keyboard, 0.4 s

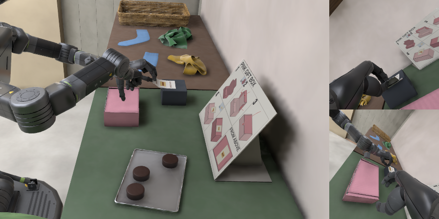R -108 598 1147, 5 99 16, 28 -17 94, 51, tips 15 14 124, 24 80 125, 6 80 125, -10 40 66, -21 39 59. L -15 656 1400, 75 66 4, -66 75 -4, 0, tips 15 -42 123, 23 -52 125, 6 -54 124, -10 -42 56, -22 -42 51. Base. Camera 760, 3 50 86, 100 -6 0

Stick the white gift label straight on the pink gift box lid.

L> a51 r42 s46 i1 l12 ring 0 -1 -1
